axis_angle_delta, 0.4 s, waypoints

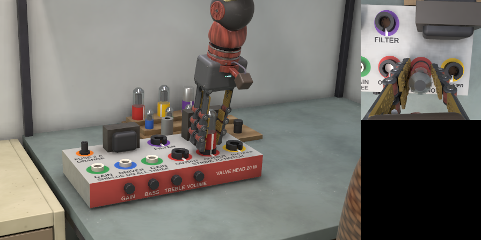R 580 102 91, 20 2 -98, 7 -100 0, 37. Base. Camera -405 690 505, 84 -44 -32, -46 -89 3

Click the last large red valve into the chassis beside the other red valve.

position: -0.1 0.0 0.1; rotation: -0.92 0.38 0.11 0.1; gripper: 4.3
base: 0.0 0.0 0.0
